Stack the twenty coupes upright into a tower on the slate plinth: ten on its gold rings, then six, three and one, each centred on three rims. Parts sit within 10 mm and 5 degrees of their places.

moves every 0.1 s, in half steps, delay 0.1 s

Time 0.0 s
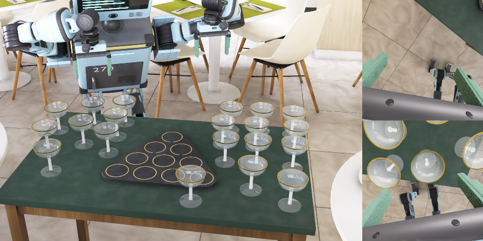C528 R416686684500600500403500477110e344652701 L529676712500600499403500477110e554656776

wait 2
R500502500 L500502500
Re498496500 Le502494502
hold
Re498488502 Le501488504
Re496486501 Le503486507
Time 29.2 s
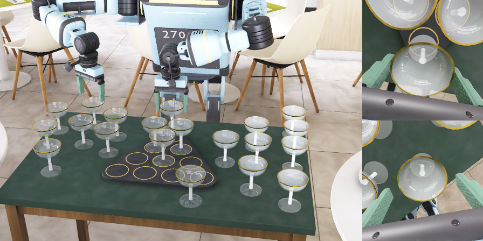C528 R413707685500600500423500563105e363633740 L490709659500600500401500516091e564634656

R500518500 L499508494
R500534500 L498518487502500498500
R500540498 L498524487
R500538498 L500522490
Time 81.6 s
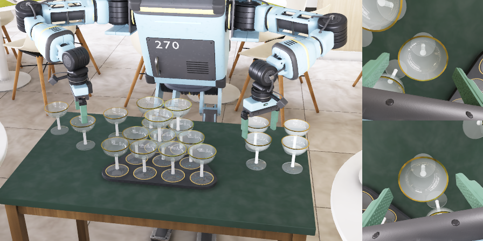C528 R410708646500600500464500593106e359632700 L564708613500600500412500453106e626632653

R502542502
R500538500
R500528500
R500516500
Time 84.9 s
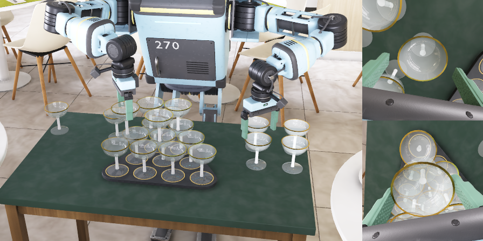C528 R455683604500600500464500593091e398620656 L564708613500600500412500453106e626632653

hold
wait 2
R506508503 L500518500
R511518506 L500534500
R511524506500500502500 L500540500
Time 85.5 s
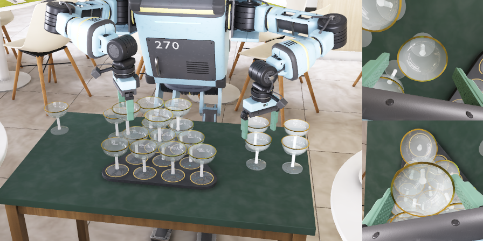C528 R455684604500600500464500593091e398620655 L564709613500600500412500453106e626632653

R509522504 L500538500
R506516501 L500528500
R502508500 L500518500
hold
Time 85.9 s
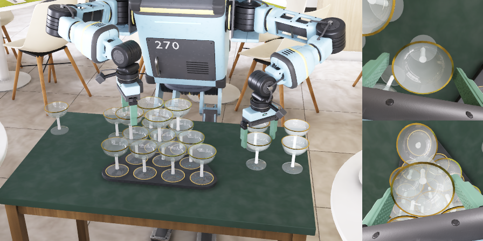C528 R457689605499600500464500593091e399622654 L564717613500600500412500453106e625635651

L500502500
R500504500500500500510 L500500500500500500479
R500504500500500500509
hold
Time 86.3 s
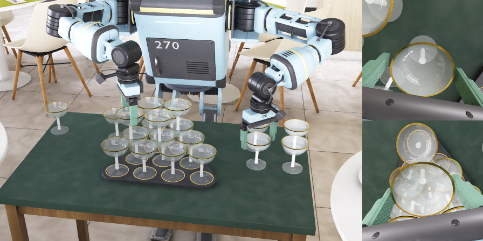C528 R457689605499600500464500593101e400623654 L564718613500600500412500453095e625636651

hold
hold
hold
R500474500 L500470500
R499452504 L500440500e505476507
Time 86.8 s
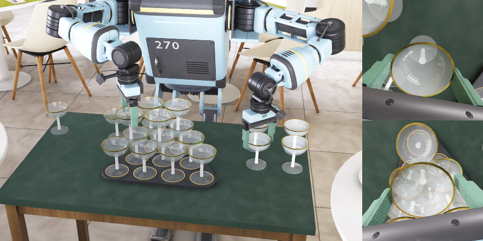C528 R457689605499600500464500593100e400623654 L564718613500600500412500453091e625636651

R492448521500496500500 L498420500500496500500e508464510
R485460540500490500506e469472523 L496414499500492500500
R475470559500484500500 L481418495500490500500e493474495
R471478574500482500500 L460428487500488500500e480478478
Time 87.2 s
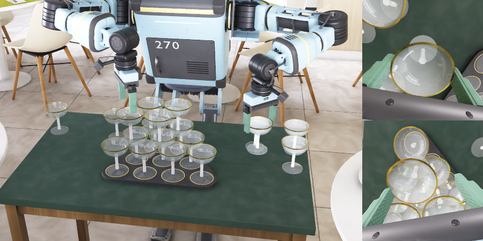C528 R455678611500600499460501591106e396617657 L563700612500600499414499449091e626629653

R466500587502482500500 L442446482502486498500e462478461
R466504589500480500500 L426446472500484500500
R463528593502480500500 L416462471500484500500
R465544593502480500500e449516548 L410468470498486500500
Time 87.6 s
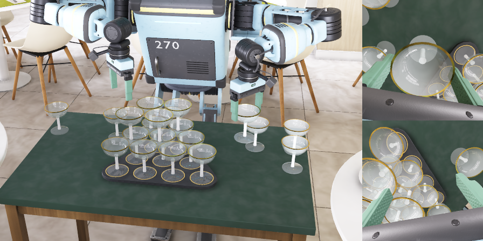C528 R448678631500600499446501584106e383616667 L549688608500600500420500440091e618624646

R468556586502482500500 L404476469498486500500
R472564578502482500500 L400482468500486500500e410482449
R475572571502480500500 L400490468500486500500e408486455
R478574565500480500500 L404494471498486502500
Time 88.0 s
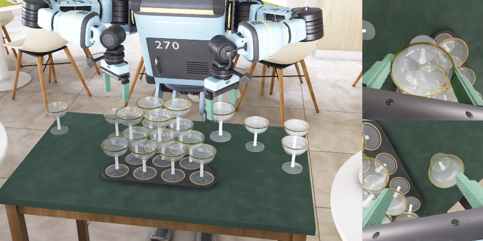C528 R442691649500600500435500576106e373621677 L528683601501600501427501431091e600620634

R484568554500482500500 L413498476498486502500
R488558545502482500500 L426500483500486500500
R493542529502486500500 L447504490500490500500
R495526517500490500500 L466502498498494502500
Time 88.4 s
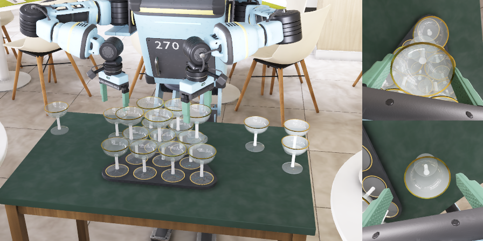C528 R438705661500600500425500566106e368630682 L510683596501600501435501424091e581620627

R497512508 L484500499498496502500
hold
hold
hold
R500516500e503500494 L495508503502500500500e496500501
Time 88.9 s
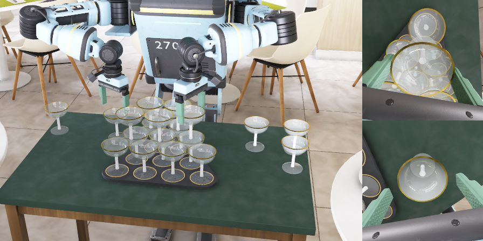C528 R438707662500600500423500564106e367632684 L507684596500600500437500423091e577620626

R500532500 L492520509e492500499
R500540500 L490524508e492510497
R500538500 L493524505e496514497
R500528500 L497516504e496510497
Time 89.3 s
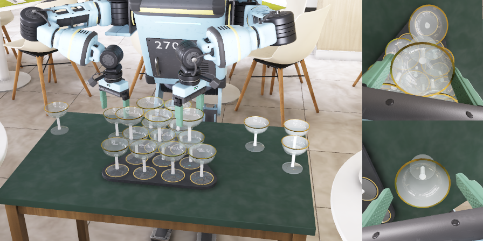C528 R438715662500600500423500564106e368636682 L505688597500600501437500423091e576622625

R500516498 L498504500e496500499
hold
L500502500
hold
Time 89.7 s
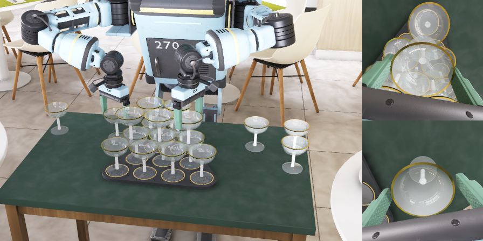C528 R438717662500600500423500564106e368636682 L505689597500600500437500423091e576622625

R500500500500500500479 L500502500502500500510
L500502500502500500509
R500500500
hold
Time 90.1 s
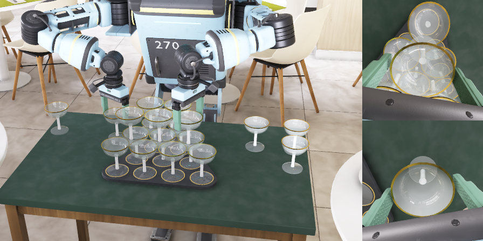C528 R438717662500600500423500564091e368636681 L505690597500600501437501423100e576622625

hold
R500500500500500500493
R500500500500500500504
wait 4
R500470500 L500476500
R500440500 L504454501
R500420500500496500500 L520450500
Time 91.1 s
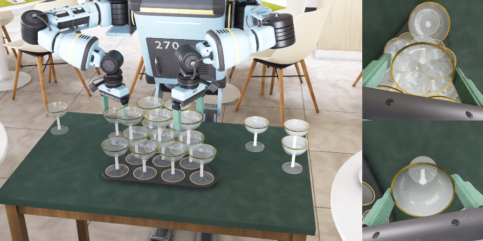C528 R438715662500600500423500564091e368635682 L505688597500600501437501423100e576622626

R504414503500490500500 L543464500500500500506
R516420501500486500500 L565476497e558484516
R531434499500484500500 L581490500e571492521
R547446496500484500500 L593502500
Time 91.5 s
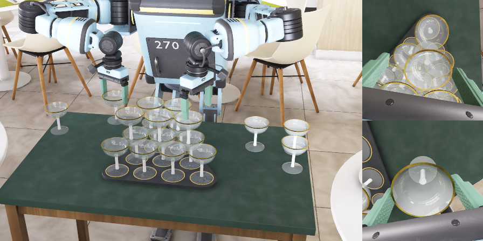C528 R440696662500600500418501557091e368624683 L516679597499600501437500423106e588617629

R560456496502482500500 L601514504
R568462494500482500500e558466439 L604522507e548510517
R574468493500484500500e564466438 L604530508e582516541
R579476490500484500500e574474436 L603534512e585524548
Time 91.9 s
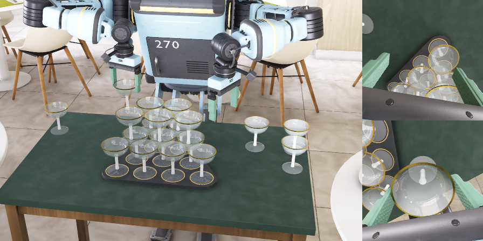C528 R451687661500600500412500547091e376619673 L535682598500600501437501423106e601619635

R582482486500482500500e576484440 L601540514e574526552
R583486480500482498500e577488447 L598540511e566522550
R582494476500484498500e578494451 L597546513e563526554
R576496471500484500500e573500458 L597546515e557528557
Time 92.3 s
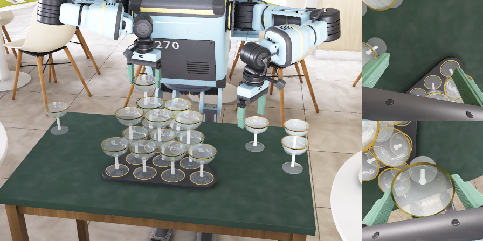C528 R469683658500600500406500535091e393614660 L557690600499600501437500423106e618624646

R569498468500482500500e567500465 L596546517e555524559
R557500464500482500500 L593546517e548522559
R545500463498484500500 L587542516e539520554
R528500468498488498500 L577540514e532518548
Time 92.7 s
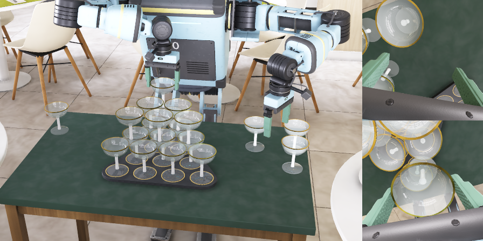C528 R484683651499600501403499523091e409614652 L579700604499600500437500423106e630630659

R514500476500492498500 L563532511e524514539
R506500487 L545522508e516504525
L527514507e509506518
L512504502e505502507
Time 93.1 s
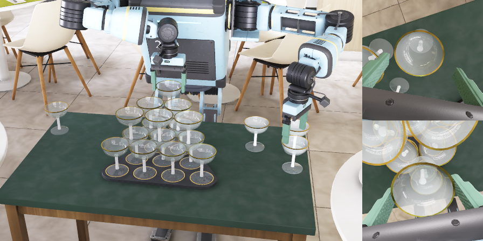C528 R488683645500600500401500516091e412616650 L593707606500600501437500423106e636633667

R498498500 Le502496502
hold
hold
hold
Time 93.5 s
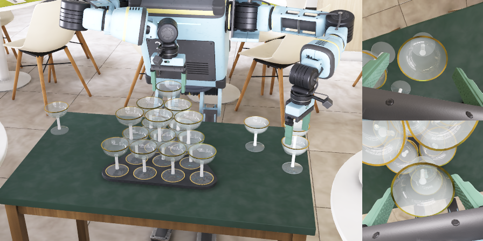C528 R488683645500600500401500516091e412616650 L594708607500600500437500423106e636633668

hold
R499510494 L500518500
R499520486 L500534502498500500500
R499524486 L500540500
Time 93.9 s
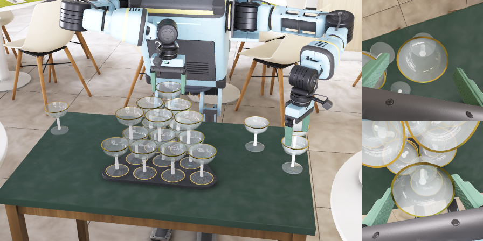C528 R488685644500600500401500516091e412616650 L594710607500600500437500423106e636633668

R500520490 L500538500
R499514496 L500530500
R498508498 L500518500
R500502500
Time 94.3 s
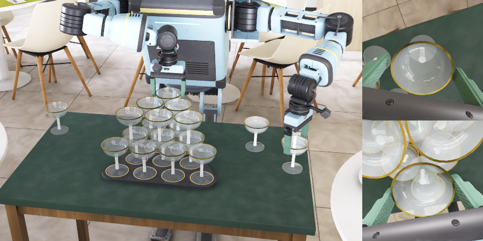C528 R488689642500600500401500516091e412619649 L594718607500600500437500423106e635635666

hold
R500502500500500500510 L500500500500500500479
R500502500500500500509
hold
